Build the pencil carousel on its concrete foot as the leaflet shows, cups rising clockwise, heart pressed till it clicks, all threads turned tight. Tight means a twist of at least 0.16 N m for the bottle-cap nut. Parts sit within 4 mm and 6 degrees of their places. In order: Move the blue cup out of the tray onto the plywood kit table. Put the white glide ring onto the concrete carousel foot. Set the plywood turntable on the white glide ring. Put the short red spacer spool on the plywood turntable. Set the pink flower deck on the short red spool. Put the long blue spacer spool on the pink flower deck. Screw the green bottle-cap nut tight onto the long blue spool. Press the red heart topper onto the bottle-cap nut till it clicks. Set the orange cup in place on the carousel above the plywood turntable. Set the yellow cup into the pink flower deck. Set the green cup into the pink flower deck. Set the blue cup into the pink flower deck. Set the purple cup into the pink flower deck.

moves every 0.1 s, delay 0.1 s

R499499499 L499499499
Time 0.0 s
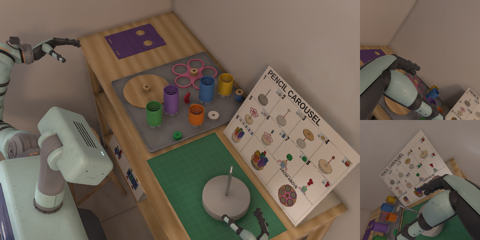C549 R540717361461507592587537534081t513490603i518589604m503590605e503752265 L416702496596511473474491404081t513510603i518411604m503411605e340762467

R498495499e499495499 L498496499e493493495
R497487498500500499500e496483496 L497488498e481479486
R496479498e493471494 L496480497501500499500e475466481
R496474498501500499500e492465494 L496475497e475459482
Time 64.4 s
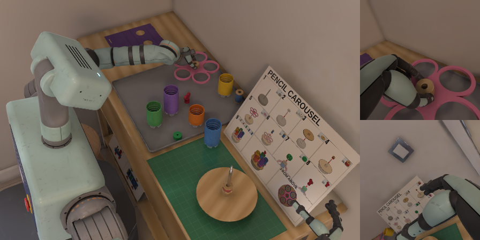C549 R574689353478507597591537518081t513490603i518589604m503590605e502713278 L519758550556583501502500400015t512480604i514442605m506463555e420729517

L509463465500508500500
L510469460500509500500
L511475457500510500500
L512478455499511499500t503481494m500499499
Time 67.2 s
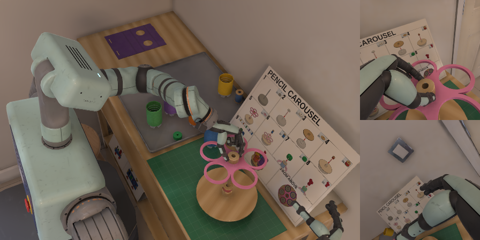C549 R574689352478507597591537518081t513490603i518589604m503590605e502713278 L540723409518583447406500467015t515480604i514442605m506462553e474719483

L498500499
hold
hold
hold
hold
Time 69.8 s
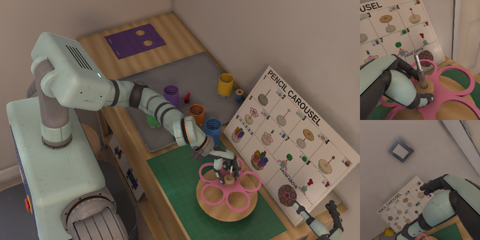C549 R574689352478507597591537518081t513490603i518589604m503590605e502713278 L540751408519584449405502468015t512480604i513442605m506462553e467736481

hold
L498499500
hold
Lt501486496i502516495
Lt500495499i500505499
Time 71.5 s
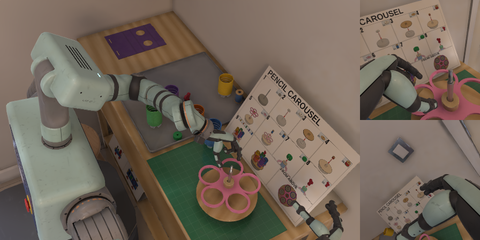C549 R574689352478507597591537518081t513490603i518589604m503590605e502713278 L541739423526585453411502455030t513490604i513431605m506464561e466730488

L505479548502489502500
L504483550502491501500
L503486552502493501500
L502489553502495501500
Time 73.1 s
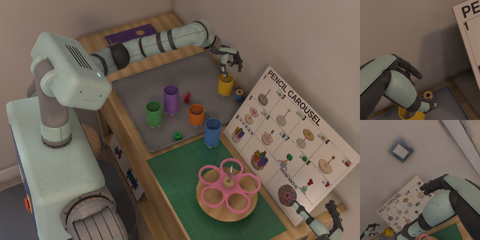C549 R574689353478507597591537518081t513490603i518589604m503590605e502713278 L551738515522591464416500446030t513490604i513431605m506464563e450718509

L513534531502501501500
L512536517
L510533503
L506524497
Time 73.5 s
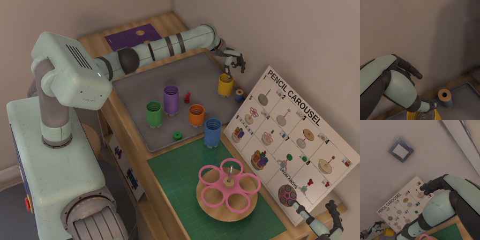C549 R574689353478507597591537518081t513490603i518589604m503590605e502713278 L557753524521591465415499447030t513490604i513431605m506464563e458720503

L503514495
L500506497
hold
hold
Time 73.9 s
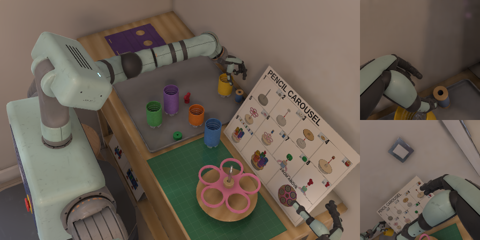C549 R574689352478507597591537518081t513490603i518589604m503590605e502713278 L558758523521592466415500447030t513490604i513431605m506464563e459721501

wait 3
L498498499
hold
L498499499
hold
hold
L500506497t500498500i500502500
L501514494t500494500i500505500m500500499
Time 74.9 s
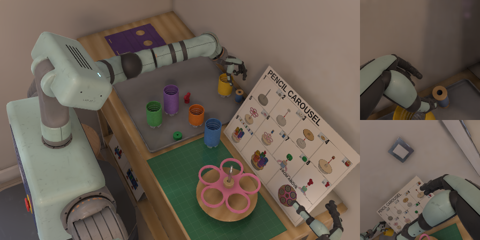C549 R574689352478507597591537518081t513490603i518589604m503590605e502713278 L558758522521592466415500447030t513490604i513431605m506464563e459721501

L502518493t500498500i500502500m499500500
L503520492500500499500t500493499i500506499m500500499
L503516493t500501500i500499500m500499500
L501511495
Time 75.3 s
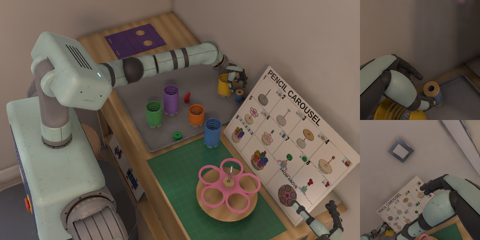C549 R574689352478507597591537518081t513490603i518589604m503590605e502713278 L560766519521591466415500447024t513486604i513435605m505464562e460724498

hold
L498500499
Lt500501500
hold
Lt500497500i500503500
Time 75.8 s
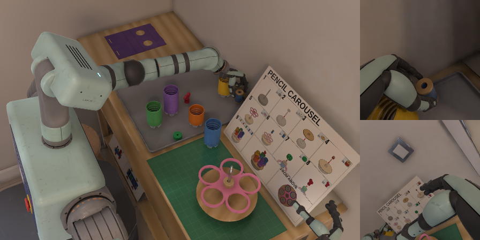C549 R574689352478507597591537518081t513490603i518589604m503590605e502713278 L560769518522591466415500447027t513488604i513434605m505463562e461726497

Lt500495500i500505500
L499499500i500505500
Lt500495500i500505500
Lt500496500i500505500
Lt500496500i500505500
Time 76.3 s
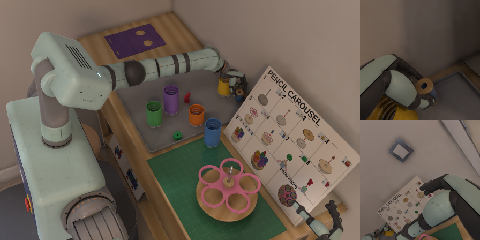C549 R574689352478507597591537518081t513490603i518589604m503590605e502713278 L561770518522591466415500447020t513483604i513439605m506463562e462725496

Lt500496500i500505500
Lt500496500i500506500
Lt500498499i500503499
Lt501493498i501508498m500500499
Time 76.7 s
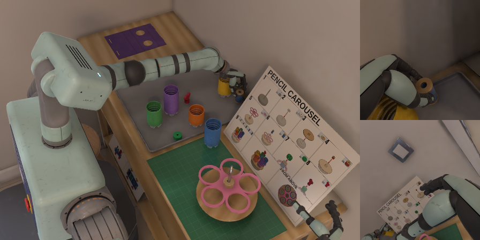C549 R574689352478507597591537518081t513490603i518589604m503590605e502713278 L561770518522591466415500447014t513480605i513443606m506463562e462725496

Lt501488497i502512496m500500497
Lt501486497i502513496
Lt501486497i502513496m500500497
Lm500500497
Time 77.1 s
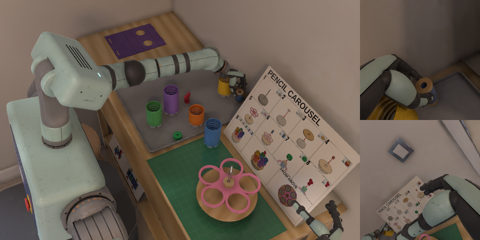C549 R574689352478507597591537518081t513490603i518589604m503590605e502713278 L561770518522591466415500447013t513479604i513445605m506463560e462725496

L498494499
L497489499m500500497
L496480498
L495471495500499500500
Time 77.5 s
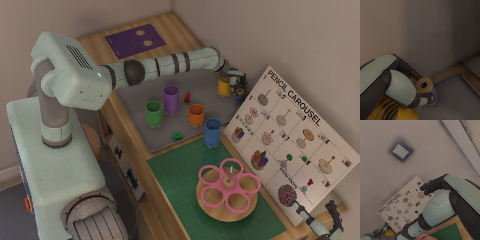C549 R574689352478507597591537518081t513490603i518589604m503590605e502713278 L561768518522591466415500447013t513479604i513445605m506463557e461725497

L492462488m500500498
L489458481500498500500
L486460473499497500500e486494514
L484464467499497500500m500499498
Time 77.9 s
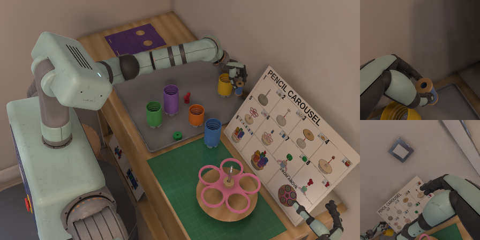C549 R574689352478507597591537518081t513490603i518589604m503590605e502713278 L558753513523592467416501445013t513479604i513445605m506463554e456724503

L483470461
L483476457499498500500
L485480455
L487481453
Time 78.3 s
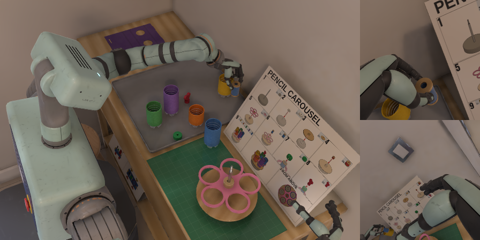C549 R574689352478507597591537518081t513490603i518589604m503590605e502713278 L550739494525591467419501441013t513479604i513445605m506462553e450722507

L491483451
L494485451500502501500
L497485451500504501500
L499486450499505500500
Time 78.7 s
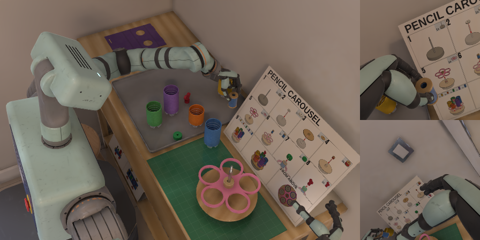C549 R574689352478507597591537518081t513490603i518589604m503590605e502713278 L547732473524592467418501443013t513479604i513445605m506462553e456720504

L501487450499506500500
L502486451500507500500
L501486451500508500500
L499486451499509500500
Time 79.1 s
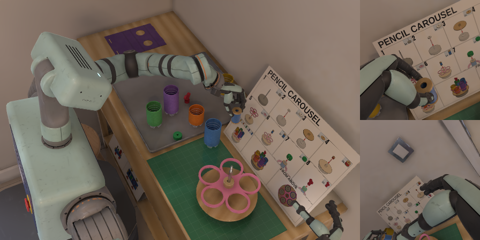C549 R574689352478507597591537518081t513490603i518589604m503590605e502713278 L547728453521592465414500449013t513479604i513445605m506462553e463718498

L497486451499510500500
L494486452500511500500
L491486452500512500500
L488486453499512500500
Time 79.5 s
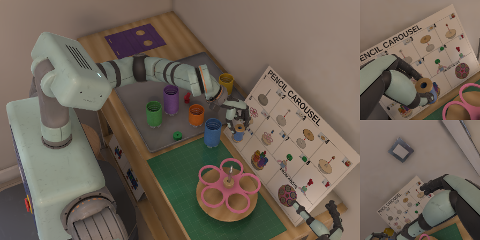C549 R574689352478507597591537518081t513490603i518589604m503590605e502713278 L546721428514592462406500465013t513479604i513445605m506462553e473712487

L487488458499511500500
L488492464500510500500
L490498475500507500500
L493501485499504500500
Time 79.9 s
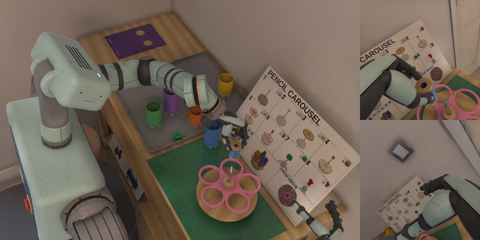C549 R574689352478507597591537518081t513490603i518589604m503590605e502713278 L541718411508592461402500480013t513479604i513445605m506462553e478710480

L496501493
hold
L498499501
hold
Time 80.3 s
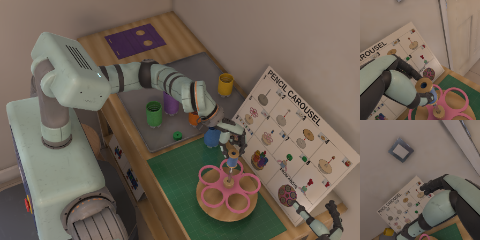C549 R574689352478507597591537518081t513490603i518589604m503590605e502713278 L540719408507591460402500482013t513479604i513445605m506462553e478710479

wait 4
L499499501
hold
L498498501
hold
L499500500
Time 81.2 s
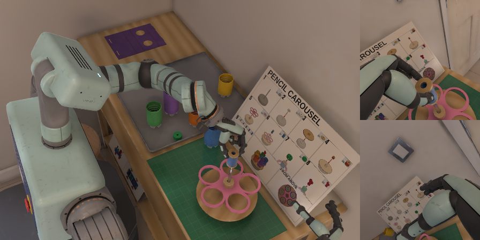C549 R574689352478507597591537518081t513490603i518589604m503590605e502713278 L540719408507591460402500482013t513479604i513445605m506462553e478711479

L499504500501500499500t502486496
L499507501
L499509501
L498511500
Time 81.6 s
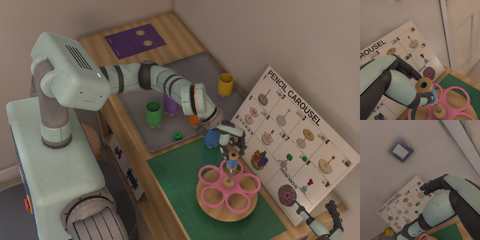C549 R574689352478507597591537518081t513490603i518589604m503590605e502713278 L540722408508592461402501482013t513479604i513445605m506462553e477712479

L498513500e497514497
L498516500
L498519501
L499522501
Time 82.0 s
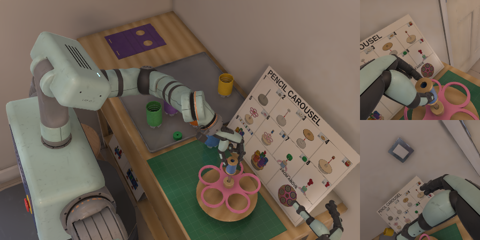C549 R574689352478507597591537518081t513490603i518589604m503590605e502712278 L540729408508592461402501482013t513479604i513445605m506462553e476717479

L499525500
L498523500
L498517500
L498510501
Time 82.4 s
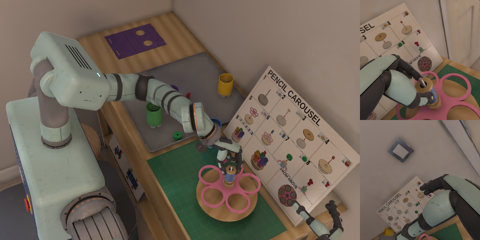C549 R574689352478507597591537518081t513490603i518589604m503590605e502712278 L540740408508592461402500482013t513478604i513445605m506462553e473725479

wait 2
L499499500
hold
Lt501493499i501507499
L499498501t500499500i500500501
Lt500501500i500499500
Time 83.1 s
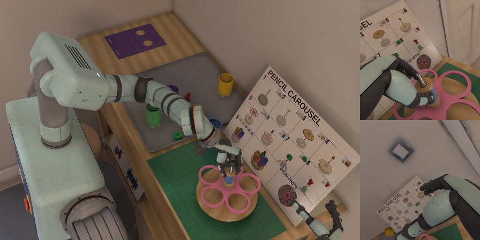C549 R574689352478507597591537518081t513490603i518589604m503590605e502712278 L540741408508592461402501482013t514479604i513444606m506462553e473726479

Lt500502500i500499500
L498498500t500502500i500498499
Lt500503500i500498500
L497496503t500508500i500491500m500501504
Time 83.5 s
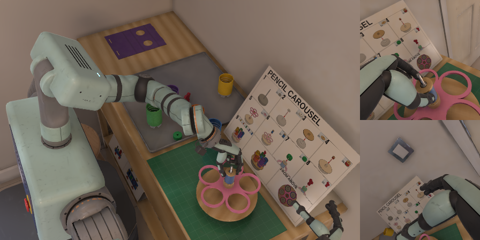C549 R574689352478507597591537518081t513490603i518589604m503590605e502712278 L540741408508592461402501482017t514481604i513442606m506462553e473726479

L496493507501501500500t500513500i500486500m500502506
L492493513502501500500t499511500m500502506
L487497519503500501500m500500506
L486501521503500501500
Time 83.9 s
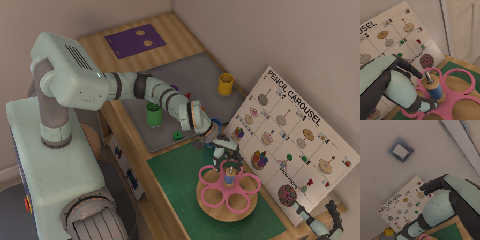C549 R574689352478507597591537518081t513490603i518589604m503590605e502712278 L538740412507592463401501483033t513492605i513429606m506464558e472725482

L489503516503500501500
L492502509m500500502
L496500503501500500500
hold
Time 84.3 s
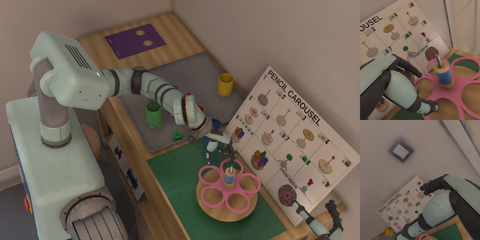C549 R574689353478507597591537518081t513490603i518589604m503590605e502712278 L534741418506594466402500483036t513494604i513428605m506463562e468726487

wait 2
Lt500501500i500499500
Lt500504500i501495500m499499509
Lt500510500i502489500m498491527
Lt500514499i504486499m498468540
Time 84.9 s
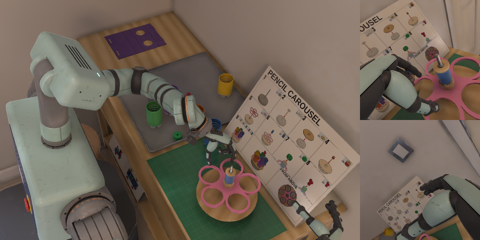C549 R574689352478507597591537518081t513490603i518589604m503590605e502712278 L534741418506594466402500483039t513496604i514425606m505464567e468726488

Lt500513499m499450533
Li503493499m500461518
Lm500473503
Lm500488500
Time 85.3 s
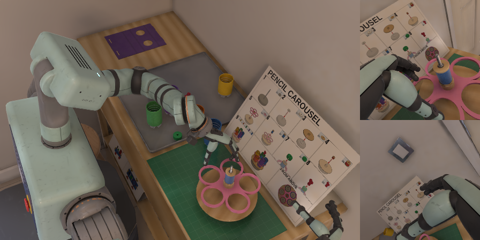C549 R574689352478507597591537518081t513490603i518589604m503590605e502712278 L534741418506594466402500483080t512510603i517412605m503422606e468726488

Lm500493499
hold
L497499504t500491502i500505501m500506500
L492502511502500500500t500485501i500511501m500512500
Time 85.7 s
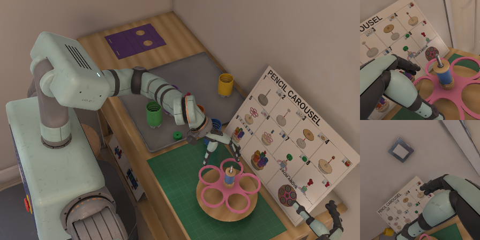C549 R574689352478507597591537518081t513490603i518589604m503590605e502712278 L534741418506594466402500483081t512510603i518412605m504411605e468726488

L486505519504499501500t500485501i500511500m500512500
L480506526505499501500t500489500m500512500
L476506533506499501500t500497500i500507499m500506500
L473506538507498502500t500496500i500504500m500505500
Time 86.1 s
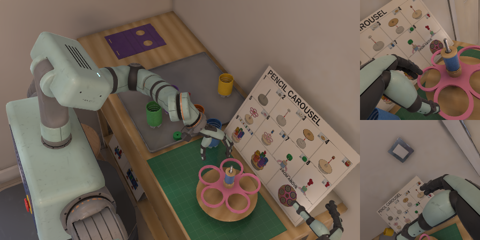C549 R574689352478507597591537518081t513490603i518589604m503590605e502712278 L528744428506596472402501482057t513494605i518425605m504425605e460726497

L472505540507497502500i500505500m500504500
L472505540507495502500t500496500i500501500m500501500
L473506541507493503500t500500499i500501500m500501500e471496522
L473509541507492503500t500499500i500502500m500501500e470498520
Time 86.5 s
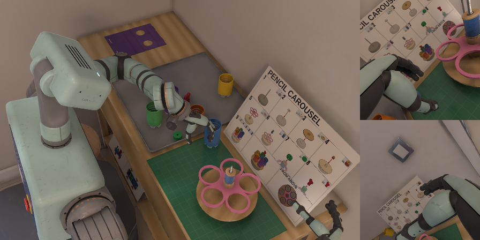C549 R574689352478507597591537518081t513490603i518589604m503590605e502713278 L516747446505598482403501476050t513491605i518429605m504429605e448724508

L474513540507490503500t500493500i500506500m500504500
L476518539507488503500t500499500i500501500m500502500
L478521536506488503500t500501500
L482522530505489503500
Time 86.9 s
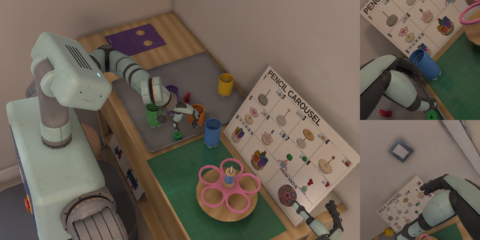C549 R574689352478507597591537518081t513490603i518589604m503590605e502713278 L507753462504600492407501463043t513488605i518433605m504431605e437724514

L487521522504491502500t500502500
L492517512502495501500
L496511506501497501500
L498505502
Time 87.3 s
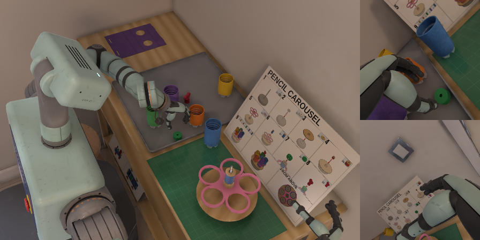C549 R574689352478507597591537518081t513490603i518589604m503590605e502713278 L501762472502600497413500451048t513491605i518431605m504431605e429726516

hold
hold
hold
hold
L500507500
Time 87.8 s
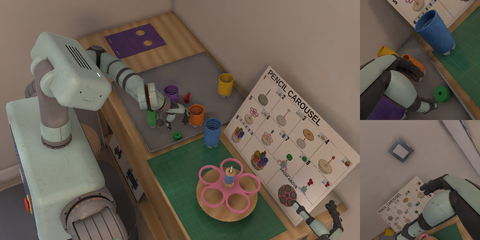C549 R574689352478507597591537518081t513490603i518589604m503590605e502713278 L501764472501600498413500450048t513491605i518431605m504431605e429727516

L500515499500501499500
L500521499
L500523499
L499518499
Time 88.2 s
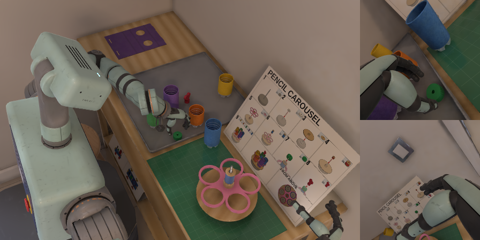C549 R574689352478507597591537518081t513490603i518589604m503590605e502713278 L502773472501600498413500451048t513491605i518431605m504431605e427732514

L499512500
L499506500
hold
hold
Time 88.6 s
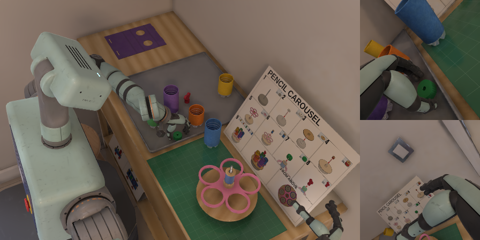C549 R574689352478507597591537518081t513490603i518589604m503590605e502713278 L502777472502600498413500451048t513491605i518431605m504431605e426734513

L499499500t500497500i500503500m500503500
Lt500495500i500505500m500505500
Lm500505500
L498499501t500495500i500505500m500505500
Lt500496500i500505500m500505500
L499499500t500496500i500505500m500505500
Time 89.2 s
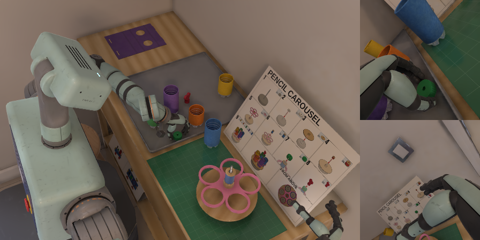C549 R574689352478507597591537518081t513490603i518589604m503590605e502713278 L502777472502600498413500451037t513486605i518436605m504437605e426734513

Lt500496500i500505500m500505500
Lt500496500i500505500m500505500
Lt500496500i500505500m500505500
Lt500500499i500505500m500503500
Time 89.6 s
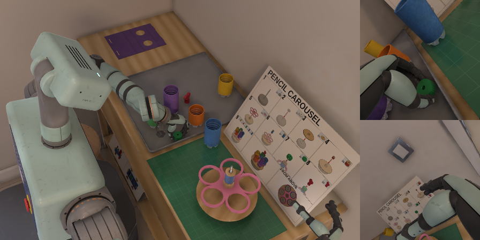C549 R574689352478507597591537518081t513490603i518589604m503590605e502713278 L502777472502600498413500451028t513482605i518442606m504442606e426735513

Lt500494499i500503499m500501499
Lt501487497i500506498m500503498
L499498500t501483496i500507497m500503498
L499494500t501488497i500506498m500503499
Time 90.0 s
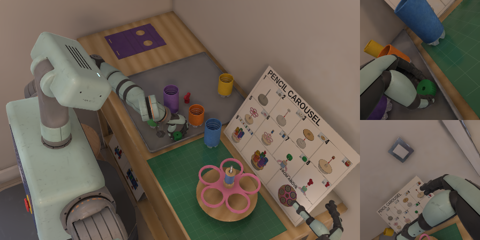C549 R574689352478507597591537518081t513490603i518589604m503590605e502713278 L502777472502600498413500451026t513482604i518443605m504443605e426735513

L499488499i499507498m500504499
L501479497500502500500t501489498m500505499
L505471492500505500500
L512468483500509500500
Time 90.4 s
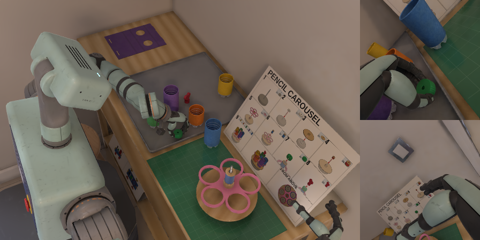C549 R574689352478507597591537518081t513490603i518589604m503590605e502713278 L502772471502600498412500452025t513480604i518443605m503443605e428732514

L518468474500513500500
L522471467500515500500
L523477463500516500500
L524479462500516500500
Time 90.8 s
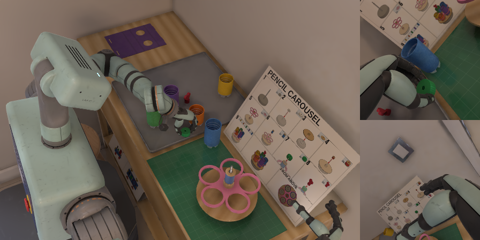C549 R574689352478507597591537518081t513490603i518589604m503590605e502713278 L511758458501600498404500472025t513481604i517443605m503443605e445727509

L523479461500515500500t501487497i500508498
L521477461499513499500t501485496i500509498m500505498
L520475462499511499500t501484496i500510498m500506498
L519472463499509499500
